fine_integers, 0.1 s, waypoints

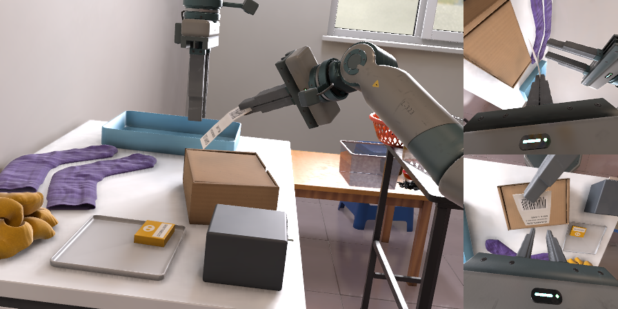R 587 -80 176, -3 2 -100, 4 100 2, 30. L 495 -107 193, 71 -58 -40, 55 12 82, 0. Camera 463 955 374, 5 -97 -25, -99 -8 9
58694,-7989,17594,-628,-31099,-301,3027,49548,-10658,19256,15568,12422,2823,21

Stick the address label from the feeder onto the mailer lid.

59135,-8630,17596,2238,-31256,-105,3027,49450,-10642,19273,15627,12288,2727,7
